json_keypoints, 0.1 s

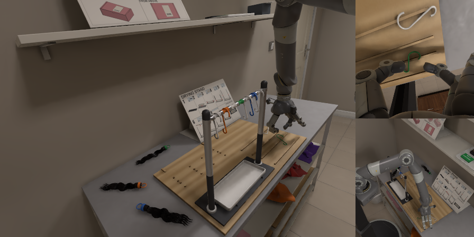R 317 -446 64, -3 -2 -100, -65 -76 4, 37, tips 0 -32 158, 30 122 159, 0 29 160, -30 119 162. Base. Camera 314 541 588, 49 -76 -42, -86 -49 -12
{"arm": {"points": [320.8, -442.7, 183.9, 335.6, -423.7, 62.9, 298.5, -467.3, 65.1], "thumb": [0.0, -31.8, 157.7], "index": [30.3, 122.3, 159.1], "middle": [0.0, 28.7, 159.7], "ring": [-30.3, 118.8, 162.1]}, "base": [0.0, 0.0, 0.000]}

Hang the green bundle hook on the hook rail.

{"arm": {"points": [319.5, -445.0, 170.3, 336.0, -424.9, 49.8, 298.9, -468.4, 51.0], "thumb": [0.0, -31.2, 157.7], "index": [30.3, 124.7, 156.8], "middle": [0.0, 28.4, 159.6], "ring": [-30.3, 124.3, 156.5]}, "base": [-0.1, 0.1, 0.000]}
